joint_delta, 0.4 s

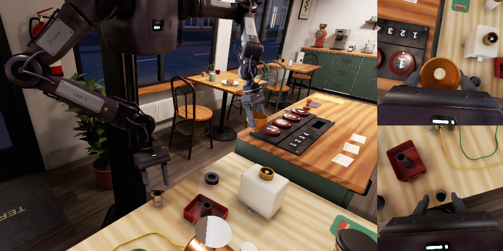R joints -30 43 -26 112 12 -56 -116, 318 -285 80, 38 -20 -91, -46 -89 0, 56. L joints 90 35 -120 101 -45 -24 139, 525 129 219, 38 -8 -92, -19 -98 0, 84. Torso joints 937. Base. Camera 680 -749 595, -43 79 -44, 86 50 5

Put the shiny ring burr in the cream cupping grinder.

R523485482451501528500500 L500500500500500500500494 B500500500
